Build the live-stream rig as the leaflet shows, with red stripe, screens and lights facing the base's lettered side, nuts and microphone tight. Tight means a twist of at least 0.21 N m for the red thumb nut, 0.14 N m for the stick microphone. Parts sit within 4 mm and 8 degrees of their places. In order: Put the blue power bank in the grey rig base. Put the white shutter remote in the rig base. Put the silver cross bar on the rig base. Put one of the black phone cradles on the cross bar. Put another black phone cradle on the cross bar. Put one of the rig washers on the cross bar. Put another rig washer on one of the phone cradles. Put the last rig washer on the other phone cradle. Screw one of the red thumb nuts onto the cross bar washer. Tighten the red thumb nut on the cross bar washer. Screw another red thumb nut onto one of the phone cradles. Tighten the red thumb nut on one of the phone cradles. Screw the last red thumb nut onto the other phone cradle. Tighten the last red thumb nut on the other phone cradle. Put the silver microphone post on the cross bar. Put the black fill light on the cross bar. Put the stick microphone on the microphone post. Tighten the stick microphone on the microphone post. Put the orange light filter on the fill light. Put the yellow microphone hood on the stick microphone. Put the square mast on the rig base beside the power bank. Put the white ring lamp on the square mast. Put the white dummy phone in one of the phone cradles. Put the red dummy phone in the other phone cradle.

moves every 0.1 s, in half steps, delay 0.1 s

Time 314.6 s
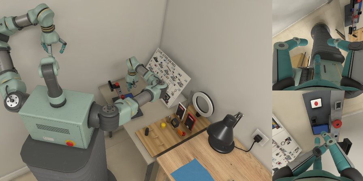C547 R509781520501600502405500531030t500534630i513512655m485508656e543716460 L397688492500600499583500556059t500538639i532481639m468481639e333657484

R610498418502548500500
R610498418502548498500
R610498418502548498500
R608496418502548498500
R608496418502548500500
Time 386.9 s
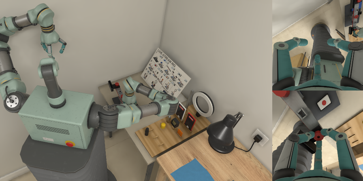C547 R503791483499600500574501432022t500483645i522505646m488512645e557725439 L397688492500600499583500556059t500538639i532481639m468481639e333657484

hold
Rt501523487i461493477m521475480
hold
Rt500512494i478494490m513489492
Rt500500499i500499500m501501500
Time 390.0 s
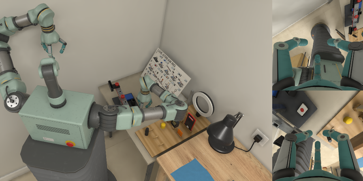C547 R530786483499600500565500424034t500475647i522512647m478513646e565717424 L397688491500600499583500556059t500538639i532481639m468481639e333657484

R632518495500514498500
R630518493500514498500
R632516493502514498500
R630516493502514500500
R626520493502514500500
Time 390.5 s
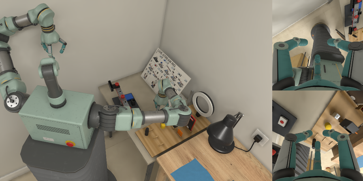C547 R558790482500600500557500418034t500475647i522512647m478513646e568715414 L397688492500600499583500556059t500538639i532481639m468481639e333657484

R608528494500512500500
R584538496500510498500
R548544497
R522542497
R504526498
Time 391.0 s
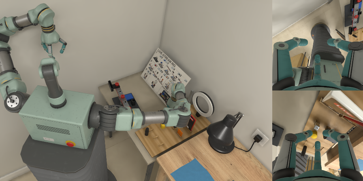C547 R578798482499600500550500414034t500475647i522512647m478513646e568717414 L398688492500600499583500556059t500538639i532481639m468481639e333657484

hold
R496500498
hold
hold
hold
hold
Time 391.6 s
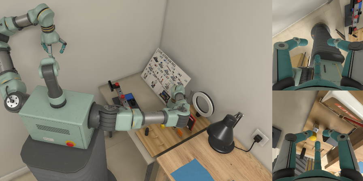C547 R578801481500600500550500414034t500475647i522512647m478513646e567719415 L397688492500600499583500556059t500538639i532481639m468481639e333657484

hold
hold
hold
R496494498
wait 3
R496514502500496500500
R494530502500492500500
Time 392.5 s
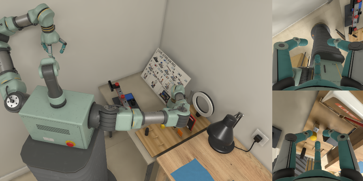C547 R578801482500600500550500414034t500475647i522512647m478513646e567719415 L397688492500600499583500556059t500538639i532481639m468481639e333657484

R494544502500492500500
R496546500
R498542500
R498538498
R498524498
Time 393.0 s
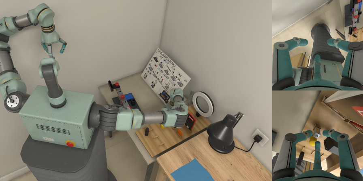C547 R578810482500600500554500416034t500475647i522512647m478513646e566723418 L397688492500600499583500556059t500538639i532481639m468481639e333657484

hold
hold
hold
Rt500504500i496498500m503498500
Rt500505500
Rt500505500i495498500m503498501
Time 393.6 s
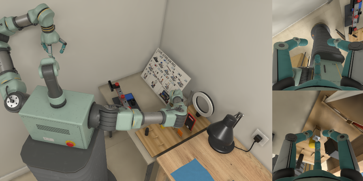C547 R578813482500600500554500416030t500477647i520511647m480512646e565725418 L397688492500600499583500556059t500538639i532481639m468481639e333657484

Rt500505500i495498500m503498500
Rt500505500i496498500m504498500
Rt500505500i496497500m505498500
Rt500499500i500499500m504498500
Rt500501499i498499499m501500500
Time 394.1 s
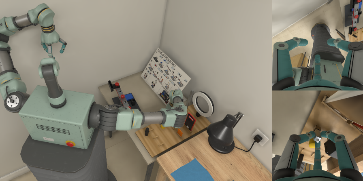C547 R578813482500600500554500416020t500483647i516509647m484509647e565725418 L397688492500600499583500556059t500538639i532481639m468481639e333657484

Rt500506497i493496496m505497497
Rt500511496i488494494m509494495
Rt500509497
hold
Rm509495495
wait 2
R498478496
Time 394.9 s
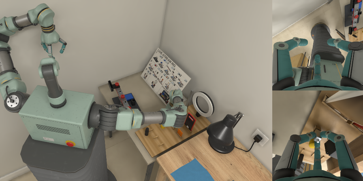C547 R578813482500600500554500416016t500485646i515508646m485507646e565725418 L397688492500600499583500556059t500538639i532481639m468481639e333657484

R498458496
R496432498t500508496m510497495
R486418503
R453420519500502500500
R418432536500504500500i487493494m511496495
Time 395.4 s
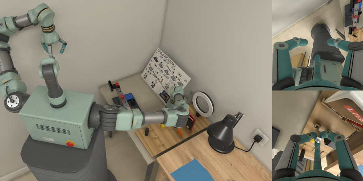C547 R577802483500600500554500416016t500486646i515508646m485508646e567720416 L398688492500600499583500556059t500538639i532481639m468481639e333657484

R388446550500506500500t500508496i486493493m513495494
R377454555500506500500i485492492
R375456555500506500500t500505498i489495495m510497496
R373458555500506500500
R373458555500506500500
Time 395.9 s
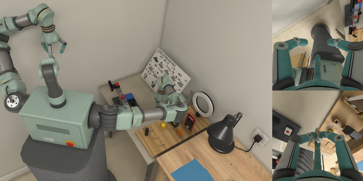C547 R554792493500600500550500413016t500486646i515508646m485508646e565718423 L397688492500600499583500556059t500538639i532481639m468481639e333657484

R373458555500506500500t500506497
R375458555500506500500
R373458555500506502500
R373458557500506502500
R373458555500506500500
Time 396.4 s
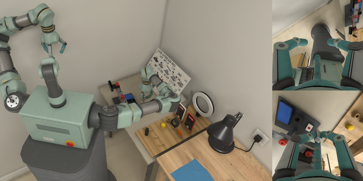C547 R527784506500600500546500411016t500486646i515508647m485508646e558719439 L397688492500600499583500556059t500538639i532481639m468481639e333657484

R375458555500506500500
R375458555500508500500
R375458555
R377462553502506500500
R392478546502506500500
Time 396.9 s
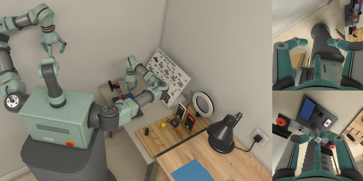C547 R501775518500600500542500409016t500486646i515508647m485508646e544717459 L397688492500600499583500556059t500538639i532481639m468481639e333657484

R412498537t500505498i488496494m511497495
R445518523
R472530509
R494526500
hold
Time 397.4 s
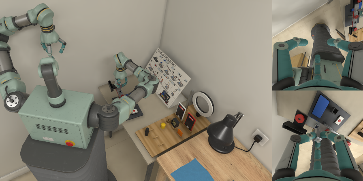C547 R486777525500600500539500408016t500486646i514509646m485508646e532718469 L397688492500600499583500556059t500538639i532481639m468481639e333657484

hold
hold
hold
hold
hold
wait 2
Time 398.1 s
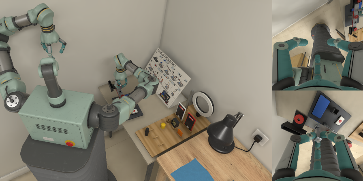C547 R486778524500600501540501408016t500486646i514509646m485508646e532719469 L397688492500600499583500556059t500538639i532481639m468481639e333657484

hold
hold
R502498496
hold
Rt500504498i487495494m512498495
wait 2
R498502504492502498500
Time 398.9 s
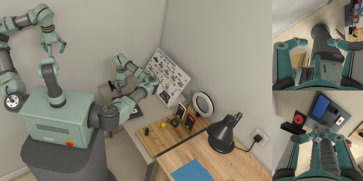C547 R487779524500600501540501408016t500486646i514509646m486509646e532719469 L397688492500600499583500556059t500538639i532481639m468481639e333657484

R496508508486502497500
R496510508486502497500
R498510504
R500508500
R500508498
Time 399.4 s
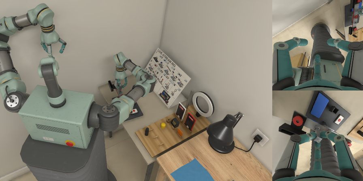C547 R486781526501600494538493408016t500486646i514509646m486509646e528719472 L397688492500600499583500556059t500538639i532481639m468481639e333657484

hold
hold
hold
hold
R500508498
R500518496
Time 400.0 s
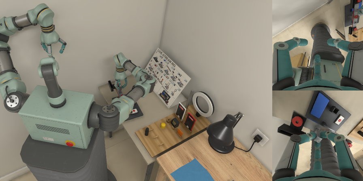C547 R486782526501600494538493408016t500486646i515509647m486509646e527719472 L397688492500600499583500556059t500538639i532481639m468481639e333657484

R500524496
R500522496
hold
Rt500502499i489497495m509498496
R500500498t500501500i496499499m503499499
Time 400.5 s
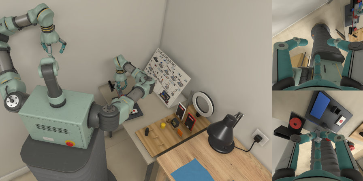C547 R486786526501600493538493408016t500486646i515509647m486509646e527722472 L397688492500600499583500556059t500538639i532481639m468481639e333657484

Rt500499500i501500500m499500500
Rt500498500i502501500m498501500
Rt500497500i503502500m498502500
Rt500496500i503502500m497503500
Rt500493500i504503500m495503500
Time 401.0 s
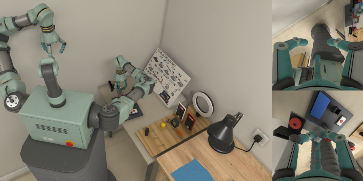C547 R486786526501600494538494408021t500484646i517509647m483509646e526722472 L397688492500600499583500556059t500538639i532481639m468481639e333657484

Ri503502500m497502500
hold
hold
Rt500499500
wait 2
R502470498
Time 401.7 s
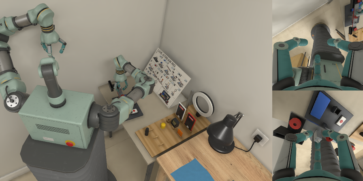C547 R486787526501600494538494408032t500476646i521512647m479512646e526722472 L397688492500600499583500556059t500538639i532481639m468481639e333657484

R504446496t500495500i504502499m496502500
R519432487t500492500i507504499m493504500
R539440474500498500500i506503500
R572464458t500497500
R595488445502496502500
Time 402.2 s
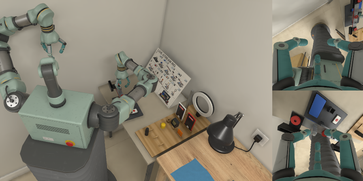C547 R490777524502600494539494408045t500469646i526515646m474515646e530717471 L397688492500600499583500556059t500538639i532481639m468481639e333657484

R611506434502496502500e586508423
R617512432502496502500e586512413
R617514432502496500500
R617514432502496500500
R615512432502494500500
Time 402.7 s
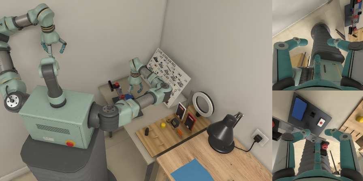C547 R514778511501600496542496409047t500468646i527515647m473516646e548716455 L397688492500600499583500556059t500538639i532481639m468481639e333657484

R615512432
R615512432502496500500
R615512434502496500500
R615512434502496500500
R615512432502496500500
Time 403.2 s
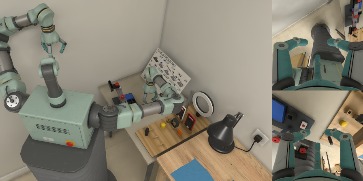C547 R538781497501600497545497411047t500469646i527515647m473516646e561715434 L397688492500600499583500556059t500538639i532481639m468481639e333657484

R615512432502496500500
R615512432502494500500
R613512434
R613512434502496500500
R613512434502496500500
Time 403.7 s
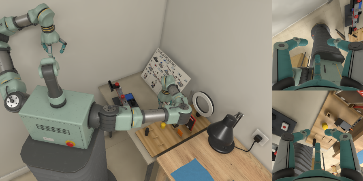C547 R563785483500600498548499412047t500469646i527515647m473516646e568712416 L397688492500600499583500556059t500538639i532481639m468481639e333657484

R611512436504496500500
R593524443502496500500
R572534456
R541542472
R519540487
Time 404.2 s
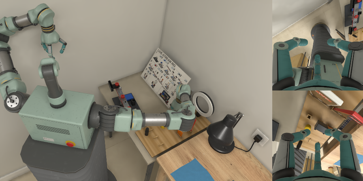C547 R584790471500600500550500413047t500469646i527515647m473516646e570711405 L398688491500600499583500556059t500538639i532481639m468481639e333657484

R504526496
hold
hold
hold
hold
hold
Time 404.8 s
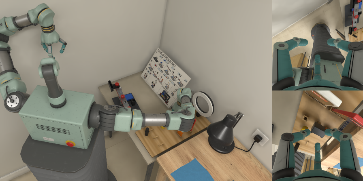C547 R585795470500600500550500413047t500469646i527515647m473516646e570713405 L397688492500600499583500556059t500538639i532481639m468481639e333657484

hold
hold
hold
R496496500
R494496500
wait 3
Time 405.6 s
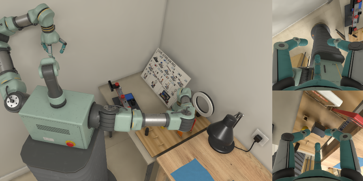C547 R585795470500600500550500413047t500469646i527515647m473516646e570713405 L397688492500600499583500556059t500538639i532481639m468481639e333657484

R496508500502500500500
R496522504502502500500
R496532502
R498534502
R498530500
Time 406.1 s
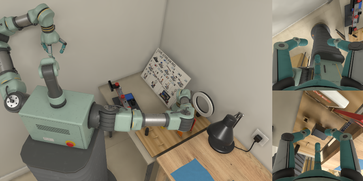C547 R585799471500600500549500413047t500469646i527515647m473516646e569714406 L397688492500600499583500556059t500538639i532481639m468481639e333657484

R498526498
hold
R498506498
hold
hold
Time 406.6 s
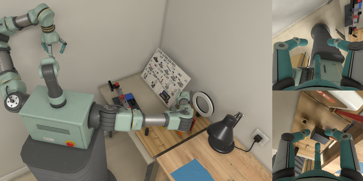C547 R585804471500600500549501413047t500469646i527515647m473516646e569716408 L397688492500600499583500556059t500538639i532481639m468481639e333657484

hold
Rt500504500i496498500m504498500
hold
Rt500504500i496498500m504498500
Rt500504500i496498500m504498500
Rt500504500i496498500m504498500
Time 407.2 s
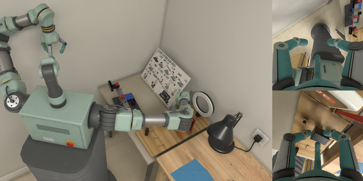C547 R585804471500600500549501413038t500473646i523513647m476514646e569716408 L397688492500600499583500556059t500538639i532481639m468481639e333657484

Rt500504500i496497500m504498500
Rt500504500i496497500m504498500
Rt500504500i495497500m504497500
Rt500502499i496498498m502498499
Rt500506497i490495495m508495496
Rt500511494i485492491m515492492
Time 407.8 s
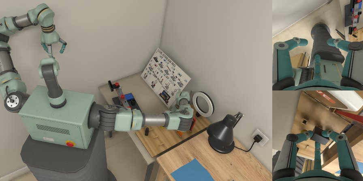C547 R585804471500600501549501413029t500477647i519511647m480512647e569716408 L397688492500600499583500556059t500538639i532481639m468481639e333657484

Rt500513494i484491491m516491491
Rt500511495m516492492
hold
hold
R496480498i485492493
